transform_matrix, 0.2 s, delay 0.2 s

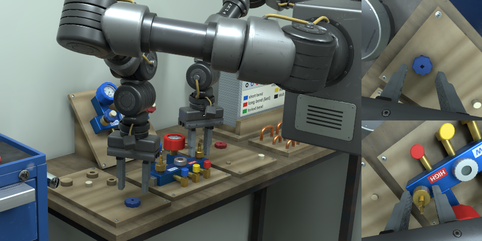R 460 -48 52, 0 0 -100, 48 87 0, 33. L 454 239 48, 0 0 -100, 94 33 0, 45. Base. Camera -340 1237 595, 53 -79 -29, -82 -57 4
right matrix: -0.875 0.484 0.000 0.460 0.484 0.875 0.001 -0.048 0.001 0.001 -1.000 0.052; gripper: 0.033
left matrix: -0.331 0.944 -0.001 0.454 0.944 0.331 -0.002 0.239 -0.002 -0.001 -1.000 0.048; gripper: 0.045
base: 0.000 0.000 0.000

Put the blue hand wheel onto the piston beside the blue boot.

right matrix: -0.857 0.515 -0.001 0.461 0.515 0.857 0.001 -0.048 0.001 0.001 -1.000 0.052; gripper: 0.015
left matrix: -0.331 0.944 -0.001 0.453 0.944 0.331 -0.003 0.239 -0.002 -0.001 -1.000 0.049
